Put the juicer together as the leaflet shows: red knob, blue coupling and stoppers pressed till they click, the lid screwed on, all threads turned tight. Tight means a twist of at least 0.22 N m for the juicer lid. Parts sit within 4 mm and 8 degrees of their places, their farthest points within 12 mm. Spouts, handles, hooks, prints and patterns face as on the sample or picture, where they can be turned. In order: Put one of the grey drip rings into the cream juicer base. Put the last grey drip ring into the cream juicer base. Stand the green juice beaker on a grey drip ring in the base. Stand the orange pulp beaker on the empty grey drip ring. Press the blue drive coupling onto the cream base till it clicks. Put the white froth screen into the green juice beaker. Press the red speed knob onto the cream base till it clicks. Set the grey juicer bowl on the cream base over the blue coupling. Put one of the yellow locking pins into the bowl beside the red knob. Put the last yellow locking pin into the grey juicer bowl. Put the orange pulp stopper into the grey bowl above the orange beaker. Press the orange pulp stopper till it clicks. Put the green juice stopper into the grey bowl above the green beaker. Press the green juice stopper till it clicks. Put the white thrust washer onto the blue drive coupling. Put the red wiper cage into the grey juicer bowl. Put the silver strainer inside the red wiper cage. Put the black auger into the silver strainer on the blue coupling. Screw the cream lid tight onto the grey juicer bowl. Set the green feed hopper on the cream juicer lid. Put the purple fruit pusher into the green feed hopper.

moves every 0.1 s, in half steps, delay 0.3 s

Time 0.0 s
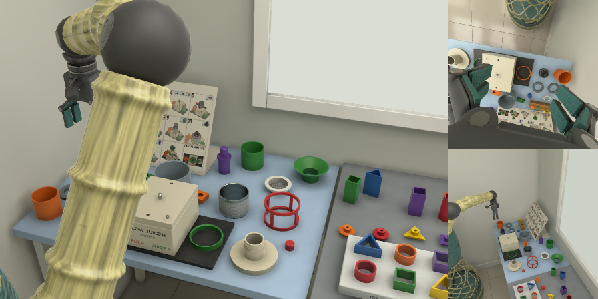C532 R416639502500600501410499544112e470552398

hold
B505500506
B518500520
R500502504 B532501535
R500506511 B538501541
B533501535
B519500520
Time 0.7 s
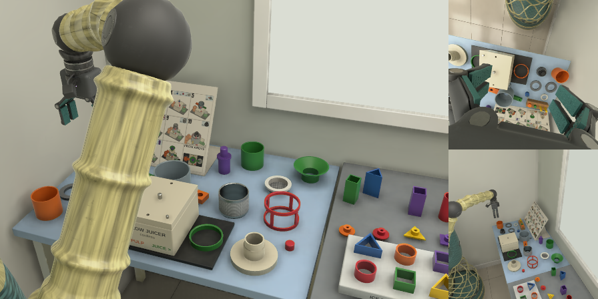C532 R412638507500600501409499541112e471552403

hold
R502496493
hold
hold
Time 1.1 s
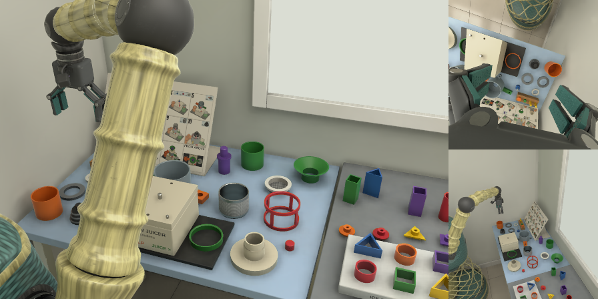C532 R404639521500600500406500533112e470552425

hold
hold
R493512506502492500496
R487530516504482499489
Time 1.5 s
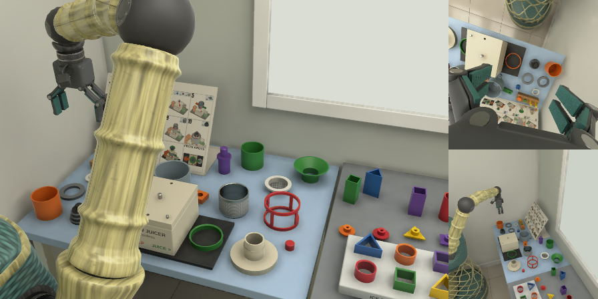C532 R404639521500600501406499533112e471552425

R483544523508472498500
R480550526510468498493
R477552524510466499500e504524538
R475556525510464499494e508528539
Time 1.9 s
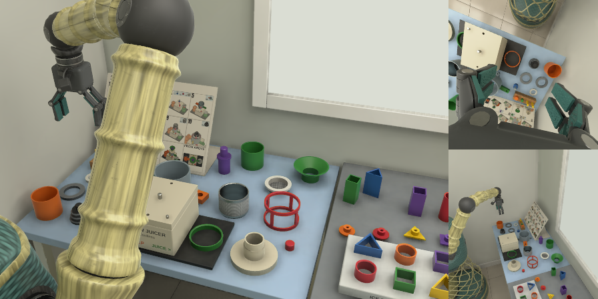C532 R402643523500600503403499525101e470553427

R476556527510464499500
R476554527511466501493
R476552527511466501500
R478552526511464503494
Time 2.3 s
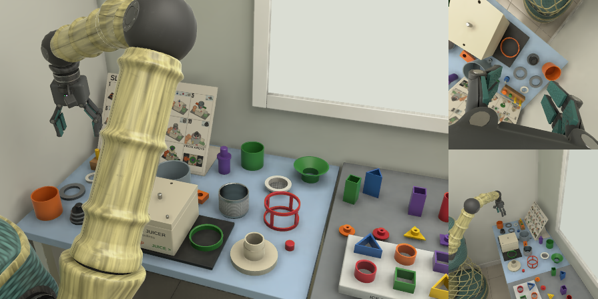C532 R398655529500600510400500498087e471558435

R476554527509464504500e517538541
R476554527509466504493e519540543
R476554527509466504500e517542541
R477552524510466506494e518542539
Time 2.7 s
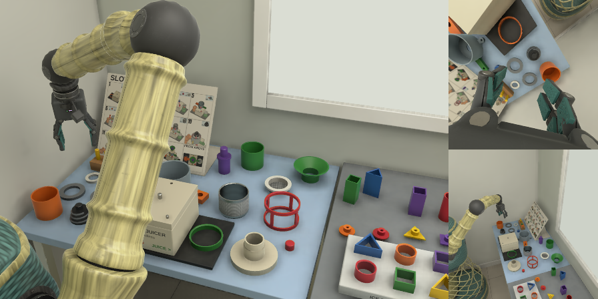C532 R393666535495598517404500472073e471564443

R477552524510466506500e521546540
R478554526510466506494
R476556527508464506500
R476554527508464508493
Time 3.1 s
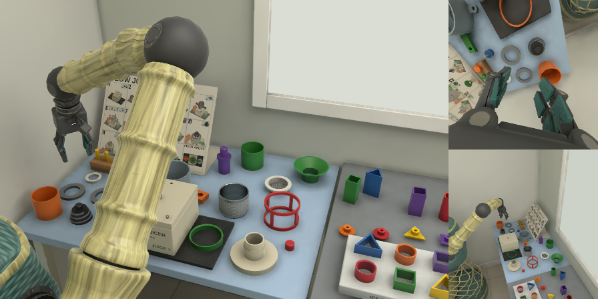C532 R388678540487597521414500448058e475573452

R475552525508466508500
R477552524506466509494
R475554525506466509500e528582544
R478556526506466509493
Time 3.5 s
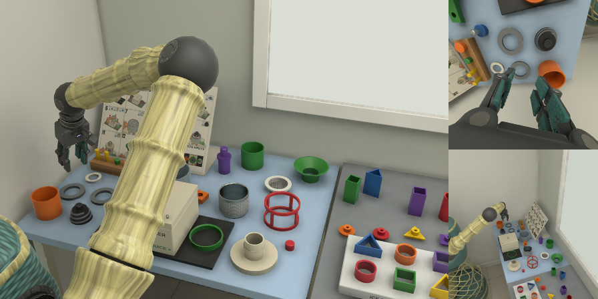C532 R382690546477595522431500428044e479585462

R476554527506464509500
R475552525504464509494
R475552525504466509500
R477552524502466510497
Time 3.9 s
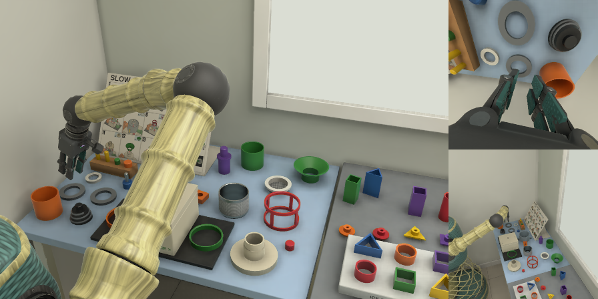C532 R377702552466592518452500412029e484602471

R480546520502472510500e509590529
R484534517502478508500e505574521
R492518508503488503500
hold
